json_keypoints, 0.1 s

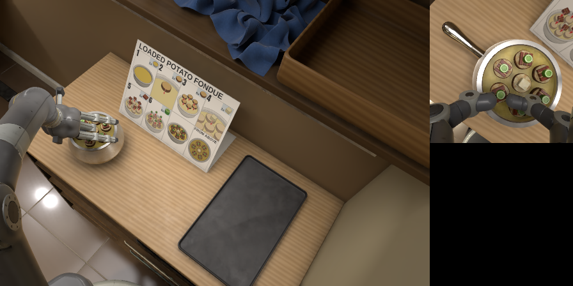R 359 557 923, 28 20 -94, 78 -62 10, 12, tips 0 -19 157, 30 120 161, 0 17 160, -30 122 159. Base. Camera 285 -141 1923, 36 35 -87, 79 -61 8
{"arm": {"points": [325.5, 533.2, 1035.5, 346.2, 566.6, 921.0, 371.6, 546.6, 924.3], "thumb": [0.0, -19.0, 157.5], "index": [30.3, 119.9, 161.2], "middle": [0.0, 16.8, 160.5], "ring": [-30.3, 122.0, 159.5]}, "base": [0.0, 0.0, 0.000]}

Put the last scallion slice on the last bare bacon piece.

{"arm": {"points": [325.5, 532.6, 1052.8, 345.8, 565.7, 938.1, 371.4, 545.6, 941.5], "thumb": [0.0, -18.4, 157.9], "index": [30.3, 124.0, 157.7], "middle": [0.0, 16.4, 160.4], "ring": [-30.3, 124.7, 157.2]}, "base": [0.1, 0.1, 0.000]}
